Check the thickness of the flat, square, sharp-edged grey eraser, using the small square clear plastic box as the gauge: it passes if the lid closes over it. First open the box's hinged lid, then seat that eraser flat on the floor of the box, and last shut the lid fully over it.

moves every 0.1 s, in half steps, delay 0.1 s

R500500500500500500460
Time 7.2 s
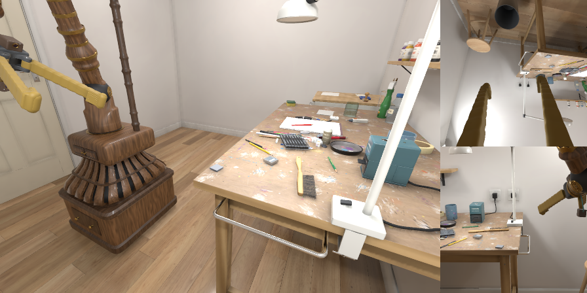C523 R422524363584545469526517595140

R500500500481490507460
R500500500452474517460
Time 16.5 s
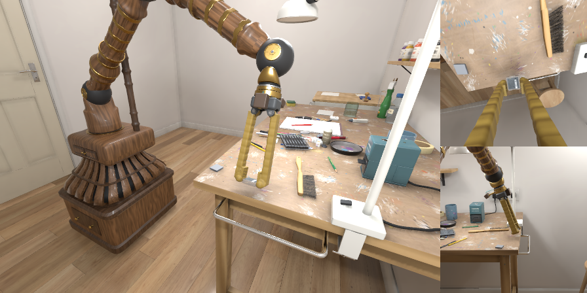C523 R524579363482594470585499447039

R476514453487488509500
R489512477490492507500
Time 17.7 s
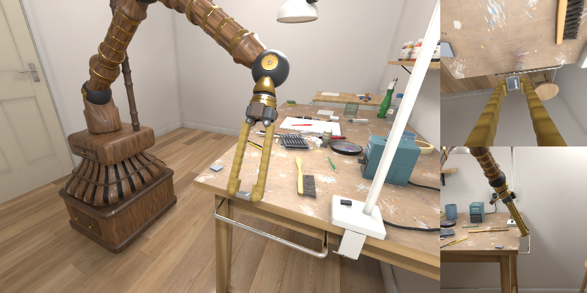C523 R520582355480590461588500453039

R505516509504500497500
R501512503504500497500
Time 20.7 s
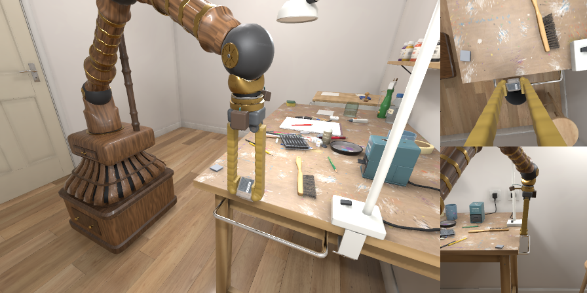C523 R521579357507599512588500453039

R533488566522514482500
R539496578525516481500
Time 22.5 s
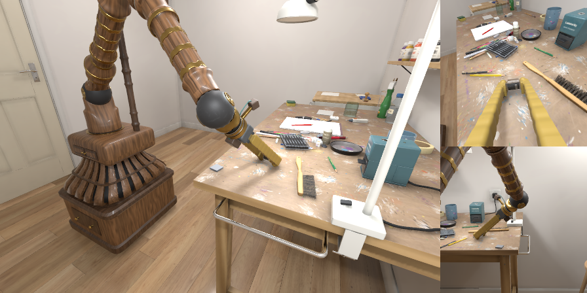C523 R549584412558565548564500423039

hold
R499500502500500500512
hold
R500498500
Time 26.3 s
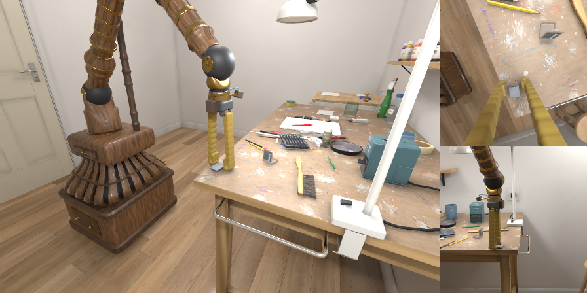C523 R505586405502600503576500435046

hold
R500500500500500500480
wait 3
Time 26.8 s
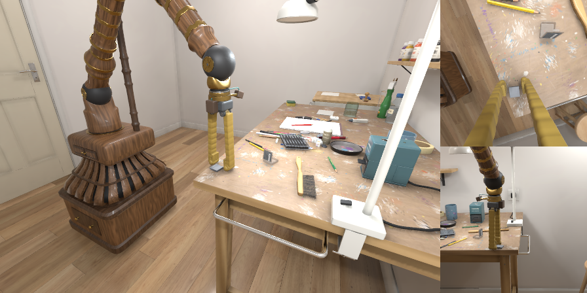C523 R505586405502600503576500435046

hold
hold
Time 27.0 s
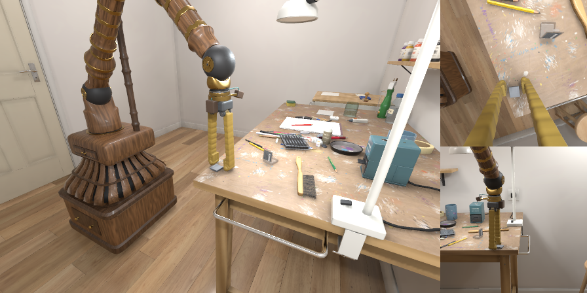C523 R505586405502600503576500435044

hold
hold
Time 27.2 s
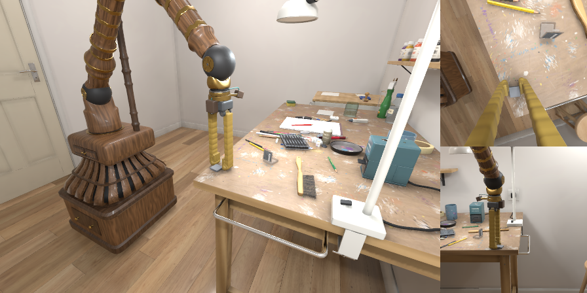C523 R505586405502600503576500435029

R500500513501500498500
R500490533505502498500
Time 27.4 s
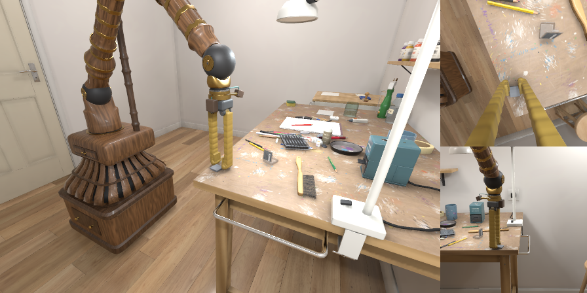C523 R505586405502600503576500435027

R511478556508504497500
R535466567509506495500
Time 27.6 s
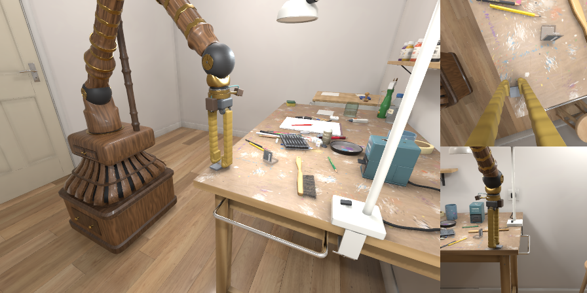C523 R505585408503600504575501434027

R553464567510506493500
R540480541
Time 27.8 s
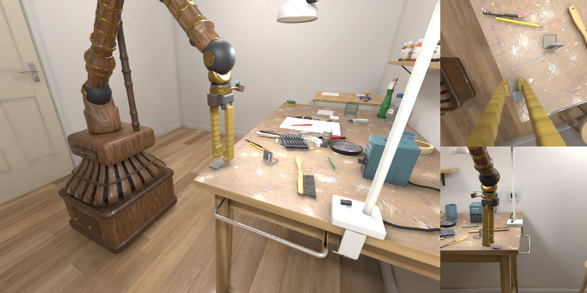C523 R508581415504600507574501433026

hold
hold
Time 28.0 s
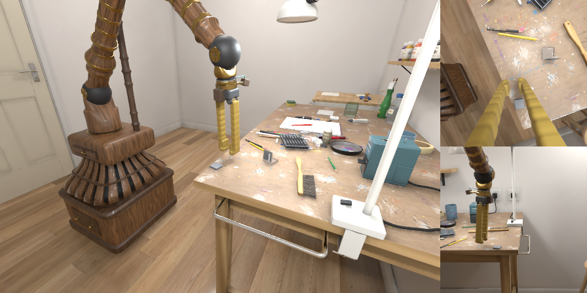C523 R513579420506599509573502432026

R500500500500500500500
hold
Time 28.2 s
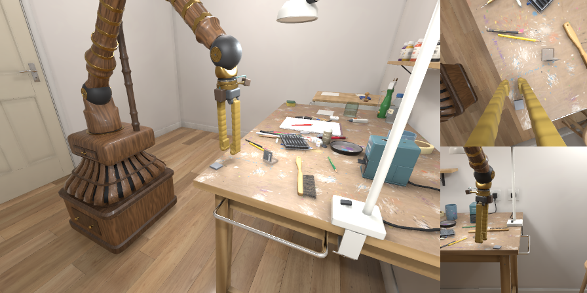C523 R514579420506599509573502432026

hold
hold
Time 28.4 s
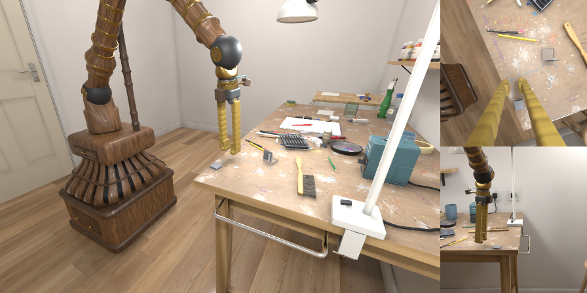C523 R514579420506599509573502432026

hold
R498498499501500498525
R493498492508500493500
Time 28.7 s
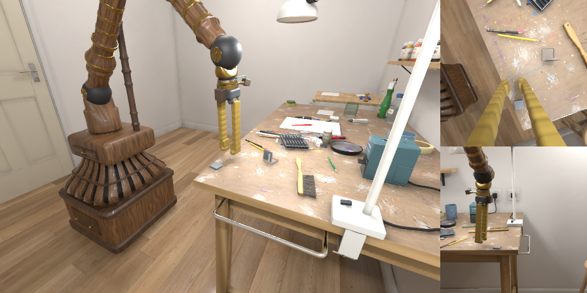C523 R514579420506599509573502432026

R486498482516500485500
R480498473520498481500
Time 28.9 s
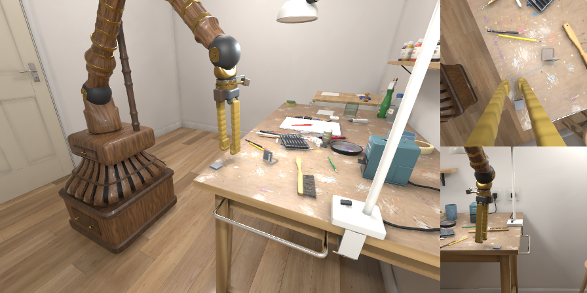C523 R513579420508599511573502432026

R477494469524498478500
R473494468524498478500
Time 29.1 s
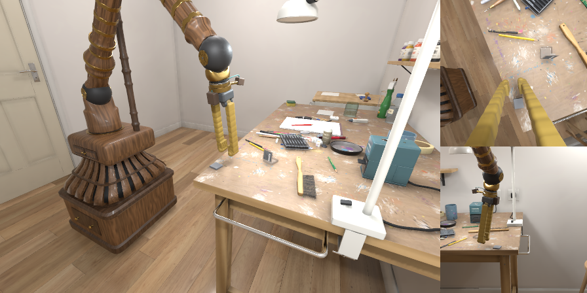C523 R511579417515597518573502432028

R474492466524498476500
R474492466524498476500
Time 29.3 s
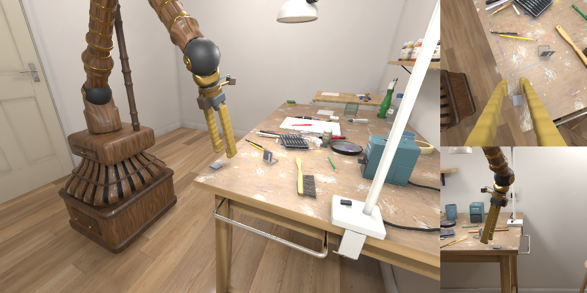C523 R508578413522594526574501433043

R474494466524498476500
R474498466524500478500
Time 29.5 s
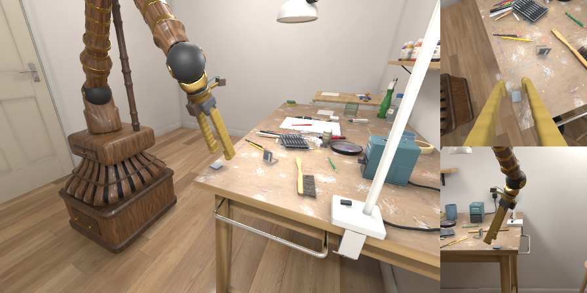C523 R505577410530589535575501433051

R473502468524500478500
R481506475523498480500
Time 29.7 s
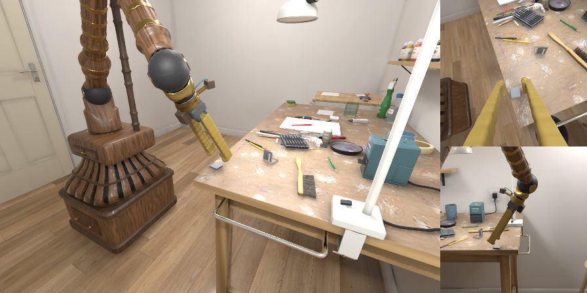C523 R503577406537583542575500434051

R489512486518498484500
R495508496511500490500
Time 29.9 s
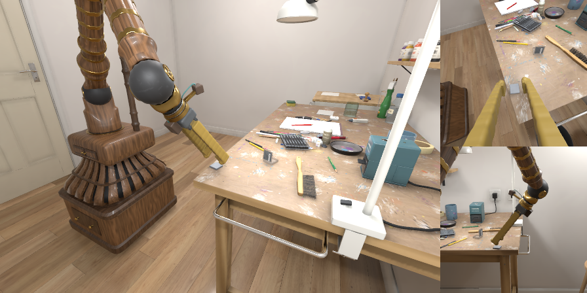C523 R500578403543576549575500434051

R500504500
hold
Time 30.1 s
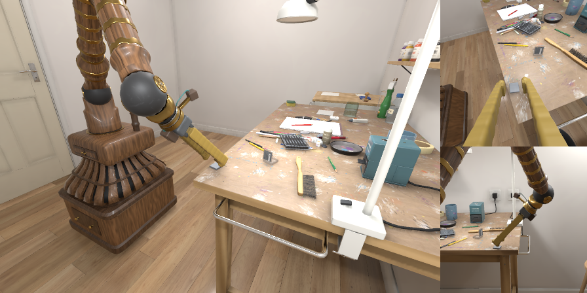C523 R500579403545572552575500434051

hold
hold
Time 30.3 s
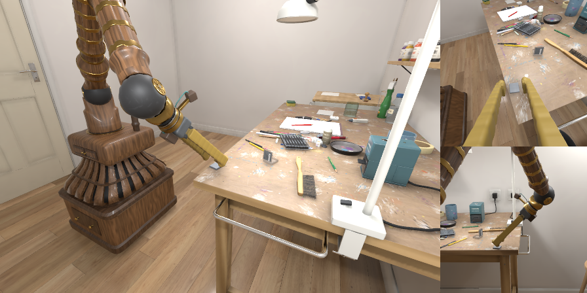C523 R500579403546572553575500434051

R501510503500498500495
R503520504
R503522504
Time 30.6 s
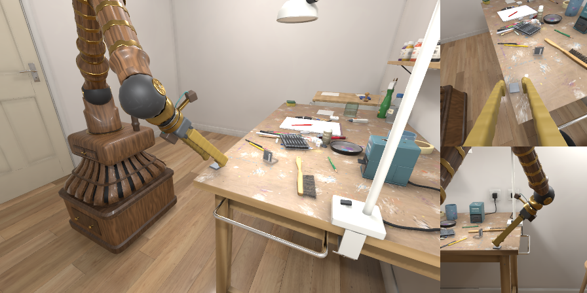C523 R500580403546572553576500435051

R501520503
R501516503
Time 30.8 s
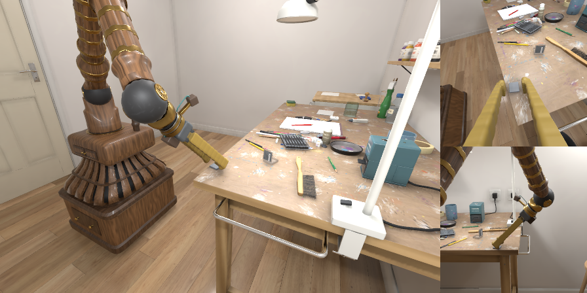C523 R500582403545572553576500435047

R502508501
R500502500
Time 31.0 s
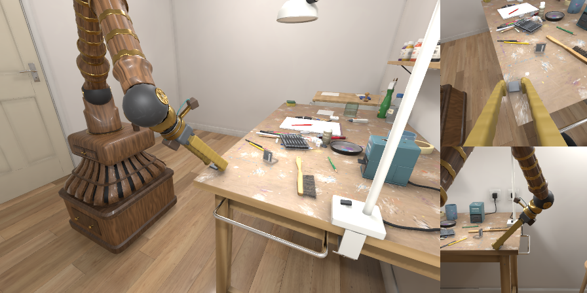C523 R500584403545571553576500435046

R500500500499500502480
hold
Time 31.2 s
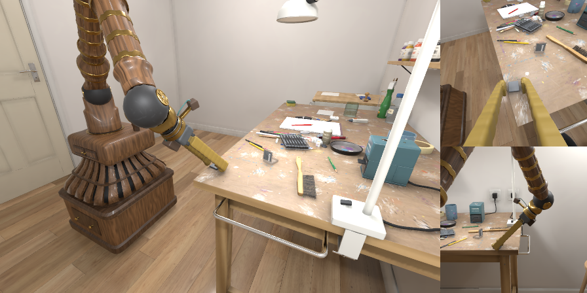C523 R501584403546572553576500435047

R499500502500500500500
hold
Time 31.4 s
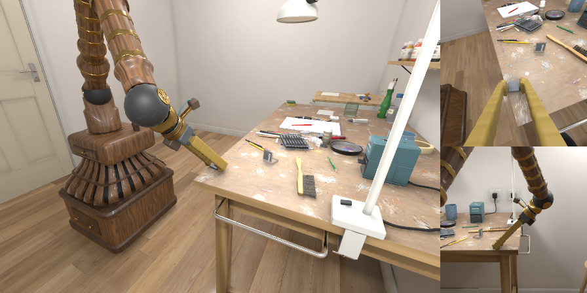C523 R501584403545572553576500435036

hold
hold
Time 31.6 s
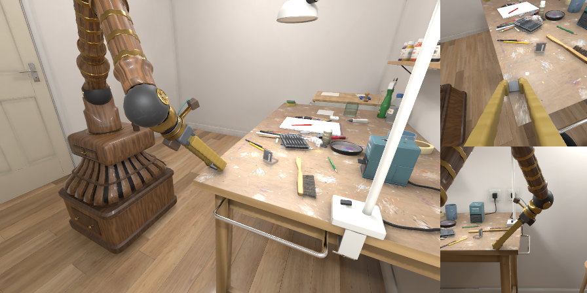C523 R501584403545572553576500435031

R500500500
R500492500
R501484503
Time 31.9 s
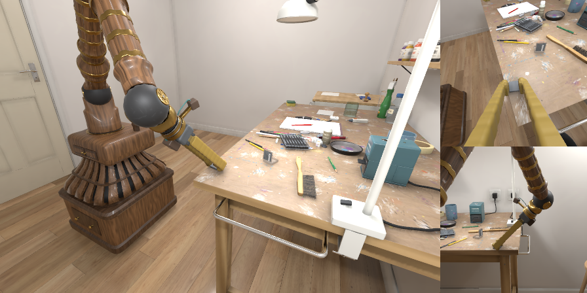C523 R501584403545572553576500435031

R508474517496502505500
R519468531493504510500
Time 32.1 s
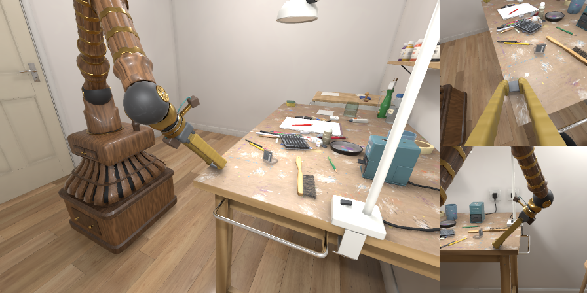C523 R501582404545572553576500435031

R539460538489506515500
R558456541490506517500
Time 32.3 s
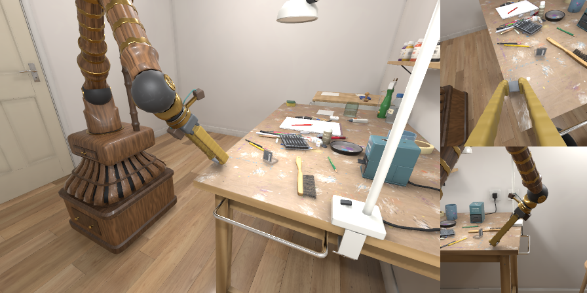C523 R503579408543576549574501433031

R573456538490506517500
R580460533489508515500
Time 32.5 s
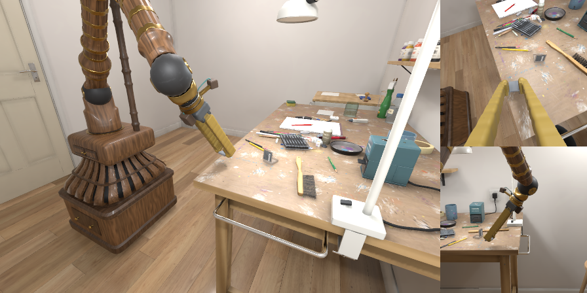C523 R510574412539580545573504432031

R582464527490508513500
R584468524490508513500
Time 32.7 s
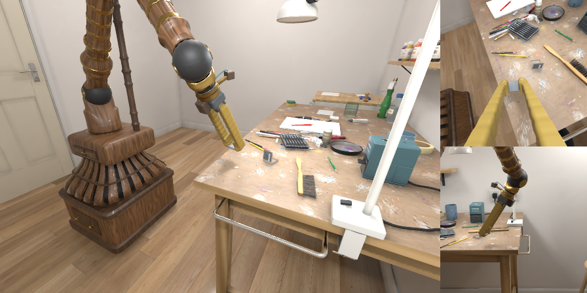C523 R519570415535584541571505429031

R587474521491508515500
R589480517489508515500
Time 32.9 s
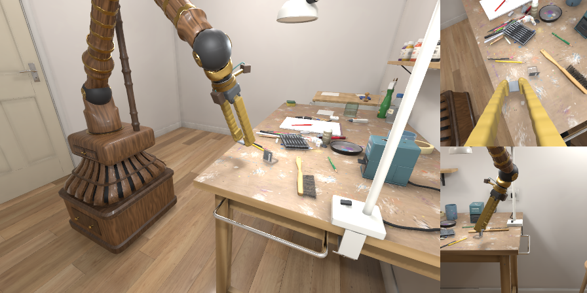C523 R528567418531588537568506427031

R591492514489508515500
R591504507490508513500
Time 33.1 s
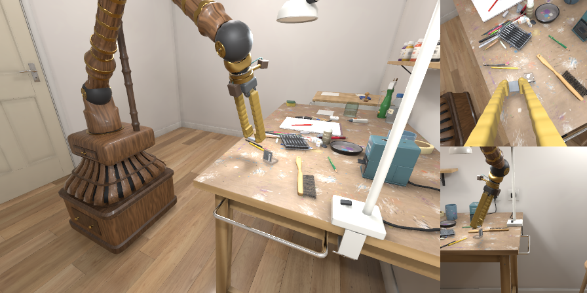C523 R538565419526591532566508425031

R584526500490508513500
R570544491490508513500
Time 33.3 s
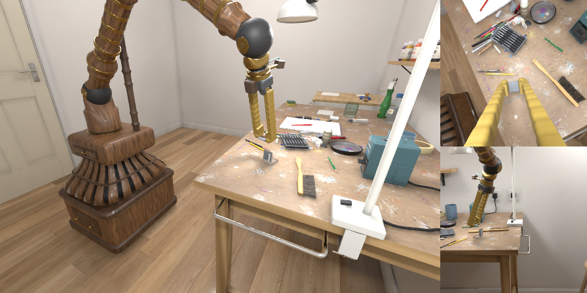C523 R548566420522593528564509423031

R545550484490506511500
R523542484491506509500
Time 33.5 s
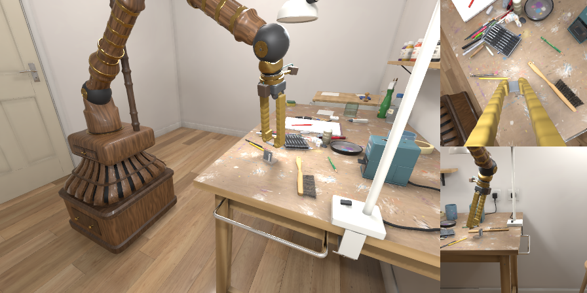C523 R554572419517595525561510421031

R507524490
hold
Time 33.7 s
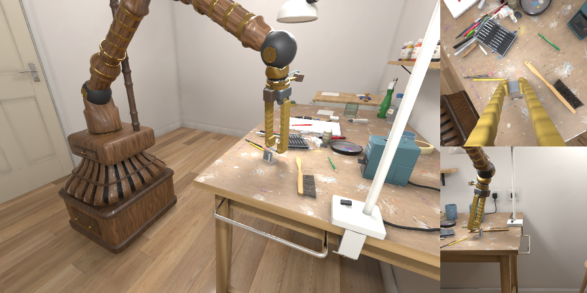C523 R556576417514596522559509420031

hold
hold
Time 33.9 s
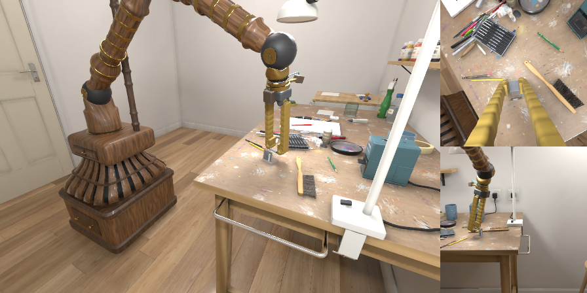C523 R556576417515597521559509420031

hold
R490506493502502505500
R481510484505504509500
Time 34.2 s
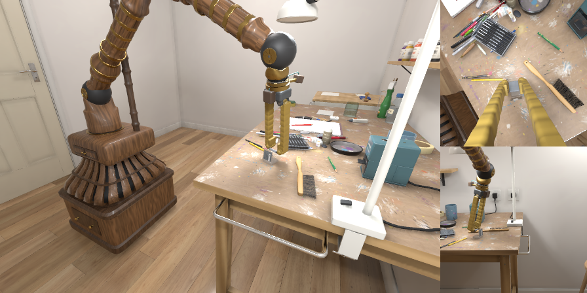C523 R556576417515597521559509420031

R483516485506504507500
R489516490504502502500
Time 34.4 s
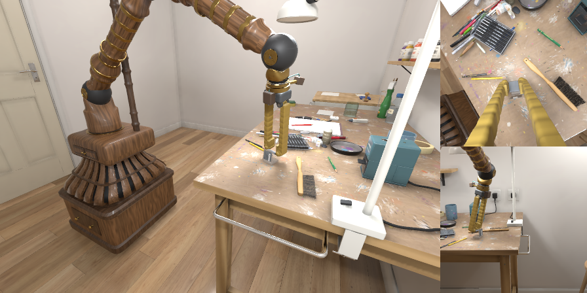C523 R554577415512597523557512419031

R497512492
R503504493500498496500
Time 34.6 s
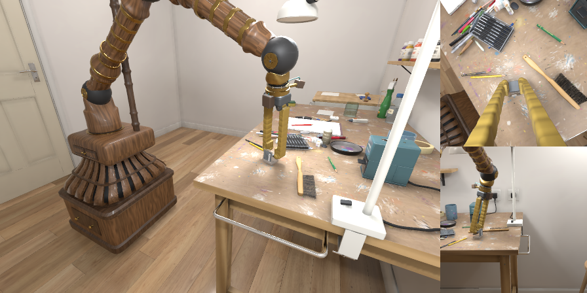C523 R553579414511596524557514419031

R502506496497494483500
R498510499496490471500
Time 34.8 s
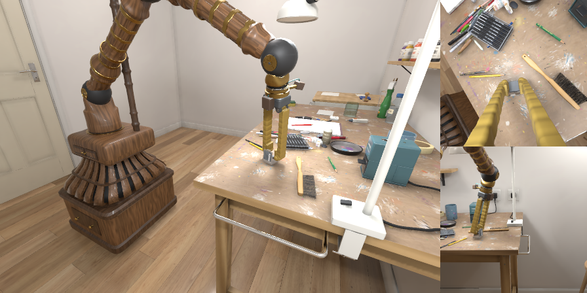C523 R553580413512596524557513419031

R497508501501492465500
R497510501508494468519
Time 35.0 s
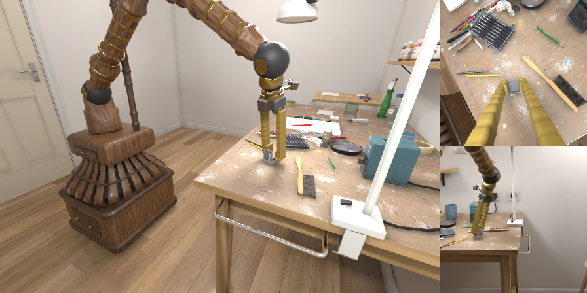C523 R553581413521595523561506421031

R498504499508498479500
hold
